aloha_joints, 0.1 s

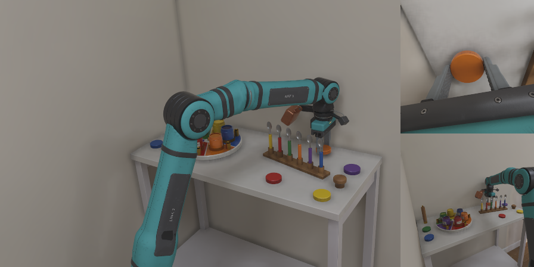R joints 61 18 85 0 76 -110, 436 -679 883, 0 0 -100, -75 66 0, 54. Base. Camera -1040 -204 1690, 91 -2 -42, -7 -99 -11
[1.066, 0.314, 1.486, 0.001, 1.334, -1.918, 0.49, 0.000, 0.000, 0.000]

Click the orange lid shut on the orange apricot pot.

[1.067, 0.305, 1.417, 0.009, 1.416, -1.902, 0.38, 0.000, 0.000, 0.000]
